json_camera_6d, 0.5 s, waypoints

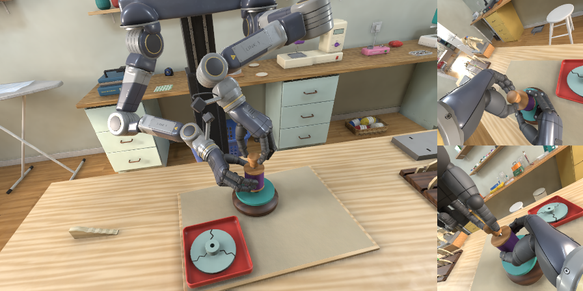R 95 85 631, 95 30 -2, -20 57 -79, 46, tips 16 16 124, 24 77 125, 7 77 125, -10 43 56, -22 41 51. L 92 27 589, 10 82 56, -84 -23 49, 29, tips 15 -23 124, 24 -67 126, 6 -67 126, -10 -40 66, -21 -39 60. Base. Camera 542, -11 -82 -57
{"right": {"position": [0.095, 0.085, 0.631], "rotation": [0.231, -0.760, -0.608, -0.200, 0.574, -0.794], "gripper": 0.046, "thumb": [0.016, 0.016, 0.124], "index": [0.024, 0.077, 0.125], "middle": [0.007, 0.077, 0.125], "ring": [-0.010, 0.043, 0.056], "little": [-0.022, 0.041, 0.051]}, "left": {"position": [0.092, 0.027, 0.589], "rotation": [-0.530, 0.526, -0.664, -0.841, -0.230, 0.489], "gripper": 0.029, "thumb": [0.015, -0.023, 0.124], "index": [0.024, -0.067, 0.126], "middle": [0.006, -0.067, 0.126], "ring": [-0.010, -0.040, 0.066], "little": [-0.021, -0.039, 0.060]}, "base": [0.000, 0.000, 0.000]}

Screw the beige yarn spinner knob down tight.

{"right": {"position": [0.095, 0.088, 0.632], "rotation": [0.235, -0.757, -0.610, -0.201, 0.576, -0.792], "gripper": 0.031, "thumb": [0.015, 0.046, 0.116], "index": [0.022, 0.062, 0.122], "middle": [0.006, 0.063, 0.122], "ring": [-0.011, 0.043, 0.055], "little": [-0.021, 0.041, 0.051]}, "left": {"position": [0.092, 0.028, 0.590], "rotation": [-0.951, 0.249, -0.182, -0.290, -0.521, 0.803], "gripper": 0.011, "thumb": [0.016, -0.038, 0.121], "index": [0.023, -0.062, 0.124], "middle": [0.006, -0.061, 0.123], "ring": [-0.010, -0.040, 0.062], "little": [-0.020, -0.039, 0.056]}, "base": [0.000, 0.000, 0.000]}
